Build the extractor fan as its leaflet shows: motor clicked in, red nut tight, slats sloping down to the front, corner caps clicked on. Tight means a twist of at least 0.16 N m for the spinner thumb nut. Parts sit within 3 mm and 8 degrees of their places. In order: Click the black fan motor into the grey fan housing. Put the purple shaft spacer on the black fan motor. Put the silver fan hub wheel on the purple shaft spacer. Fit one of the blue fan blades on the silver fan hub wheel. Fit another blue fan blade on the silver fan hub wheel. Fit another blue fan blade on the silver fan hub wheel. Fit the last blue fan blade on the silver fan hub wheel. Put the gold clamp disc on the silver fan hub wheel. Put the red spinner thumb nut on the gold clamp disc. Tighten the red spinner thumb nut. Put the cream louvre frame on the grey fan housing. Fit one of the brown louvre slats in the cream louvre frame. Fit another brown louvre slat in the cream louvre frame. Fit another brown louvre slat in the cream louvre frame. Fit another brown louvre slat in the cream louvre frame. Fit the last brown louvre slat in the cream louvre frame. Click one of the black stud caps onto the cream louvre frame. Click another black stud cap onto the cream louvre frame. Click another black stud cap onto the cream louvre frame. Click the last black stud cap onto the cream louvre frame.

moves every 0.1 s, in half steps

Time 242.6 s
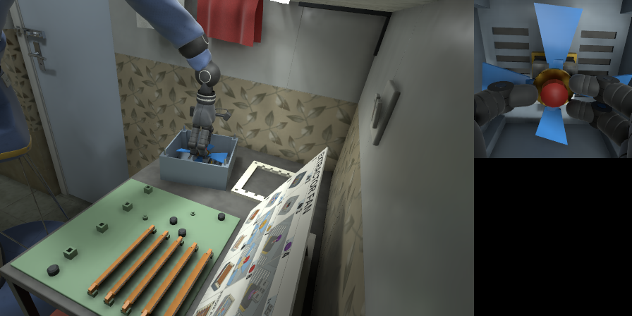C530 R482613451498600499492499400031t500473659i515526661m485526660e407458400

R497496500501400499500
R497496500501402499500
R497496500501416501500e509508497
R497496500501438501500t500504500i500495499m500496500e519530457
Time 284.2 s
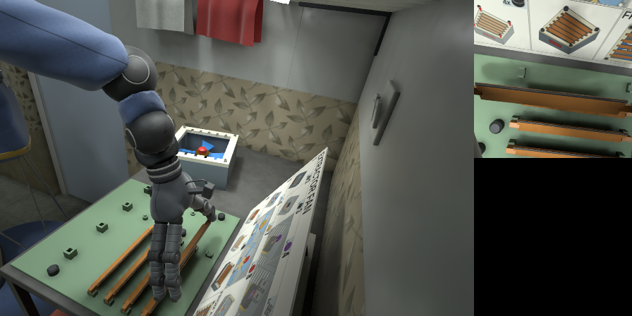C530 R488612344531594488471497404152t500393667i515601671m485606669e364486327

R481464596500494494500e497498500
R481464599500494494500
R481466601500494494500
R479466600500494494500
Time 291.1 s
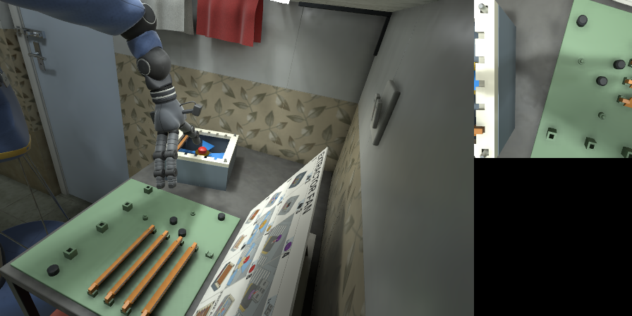C530 R474598402528596493482499402152t500381656i515618660m485618660e377481336

R507506397499508499500
R508512398497506500500
R508516401497506500500
R507522400497506497500
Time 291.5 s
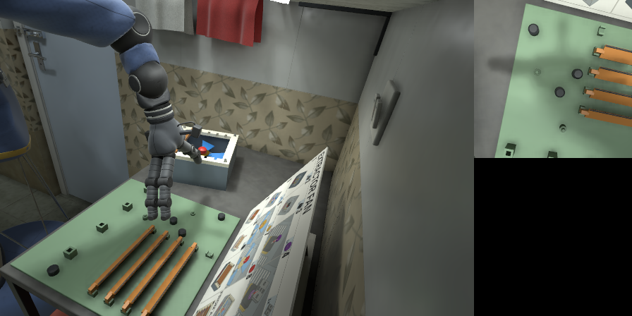C530 R477602379528596492477498403152t500381656i515618660m485618660e367483330

R507526403497506497500
R507528403499508499500
R508528404499508499500
R508528404499506499500
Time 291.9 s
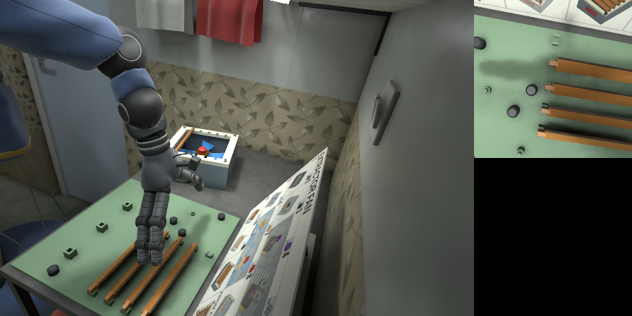C530 R479609357528595490473498404152t500381656i515618660m485618660e361485326

R506526408499506499500
R505522418
R504520432499504499500
R503514451499504499500
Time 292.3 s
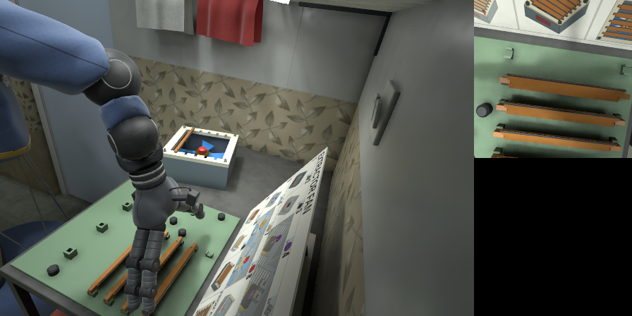C530 R481615340528595489470498405152t500381656i515618660m485618660e359487324

R502508468
R499502482499502499500
R499498493
hold
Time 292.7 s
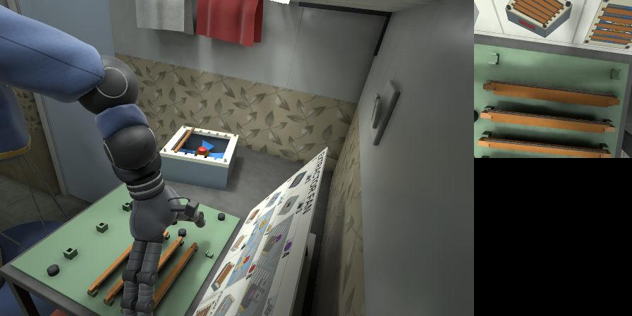C530 R481616336528595489469498405152t500381656i515618660m485618660e359488323

hold
hold
R497506500
R497516500499500499500
R499526501
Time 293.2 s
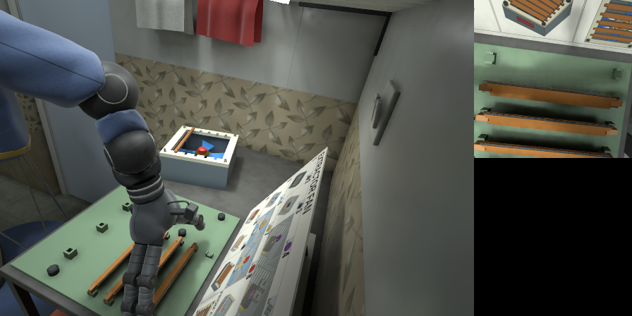C530 R481619336529595488469498405152t500381656i515618660m485618660e359489323

R499530501
R497522500
R497510500e510520493
R499502501
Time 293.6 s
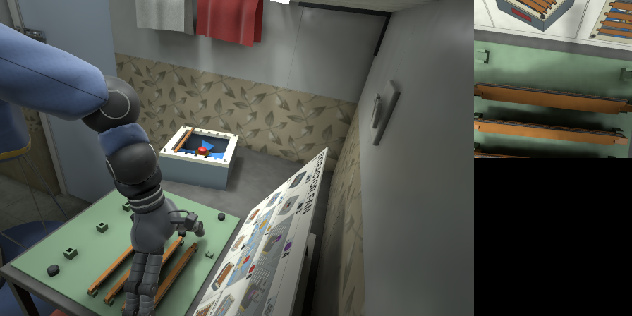C530 R481624336529595488469498405152t500381656i515618660m485618660e361491322

hold
R497496500
Rt500509508i500491506m500490506
Rt500512511i500487509m500487509
Rt500512510m500487508
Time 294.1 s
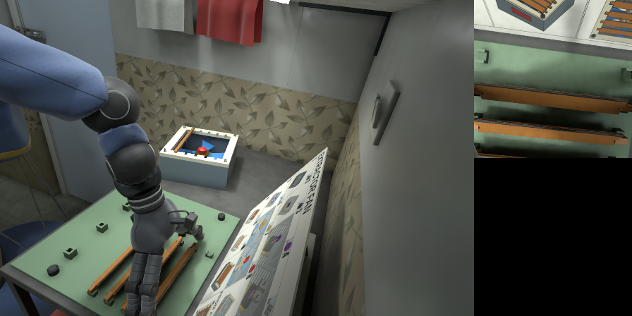C530 R481624336529595488469498405152t500389664i515610666m485609666e361492322

Rt500506505i500491506m500491506
Ri500496502m500497501
Rt500503502i500496502m500497502
Rm500498501
Rt500504502i500498501
R499496501m500497502
R499494501
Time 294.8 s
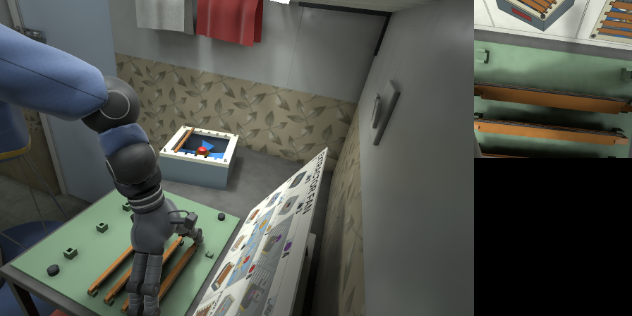C530 R481624336529595488469498405152t500394667i515602671m485606668e361492322

R497492500t500502501
R497492500m500496503
R499492501
hold
